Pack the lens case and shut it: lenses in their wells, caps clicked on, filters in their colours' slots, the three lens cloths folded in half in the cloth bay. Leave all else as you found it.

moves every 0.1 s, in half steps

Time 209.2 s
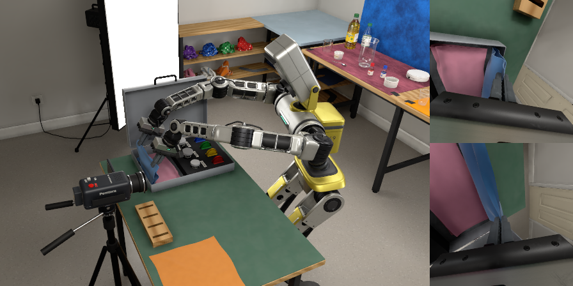C533 R422758645450586495421452461003e510703688 L442758605450586495421452461003e529697569

R523528512507500488500 L522528511507500488500
R523526512507500488500 L525528514507500488500
R524526511508500486500 L526526512506500485500
R526526512508500486500 L526526512506500485500
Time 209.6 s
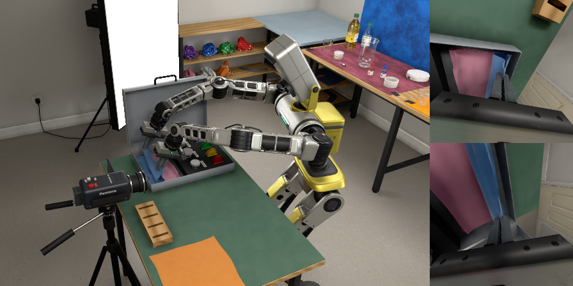C533 R427764648459591500417462459003e510703687 L447764608459591499417462459003e528699569

R526526512505500486500 L524524511507500488500
R525526514505500486500 L526524512507500488500
R525524514507500488500 L526524512505500486500
R528522513507500488500 L528524513505500486500
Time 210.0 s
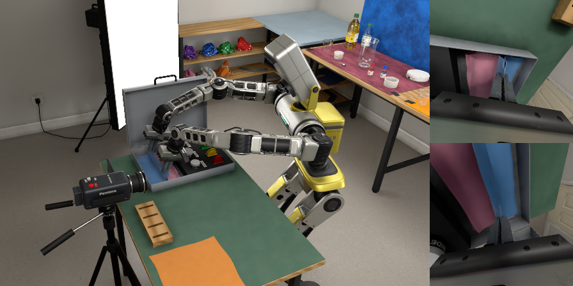C533 R433769651468595504414472458003e510705688 L453769610468595503414473458003e528702568

R528522513507500488500 L528522513506500489500
R528522513506500489500 L528522513506500489500
R528522513506500489500 L528522513507500488500
R526520515506500489500 L528520513506500489500
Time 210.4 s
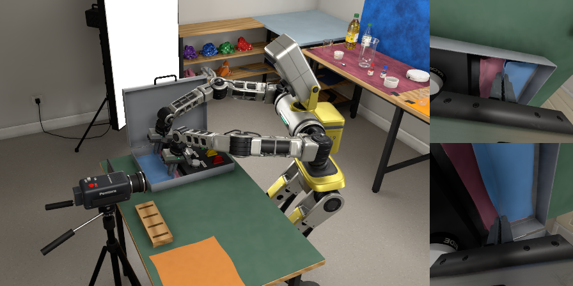C533 R439774654476597508412481457003e510705690 L459774613476597508412482457003e528704567

R523518512506500489500 L523518512504500491500
R522516511504500491500 L520516510504500491500
R517514508503500492500 L517514508503500492500
R512510507502500494500 L514510505502500494500
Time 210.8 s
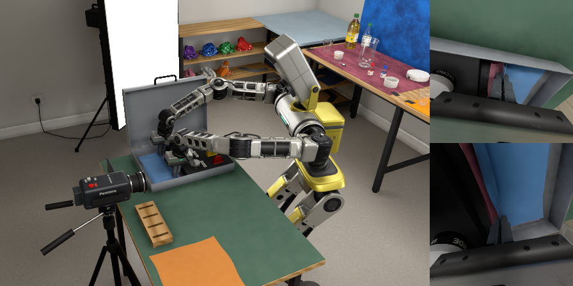C533 R443777656482598511411488456003e510706691 L463777615482598510411488456003e528706566

R508506503 L508506503
R503502502501500498500
hold
hold
hold
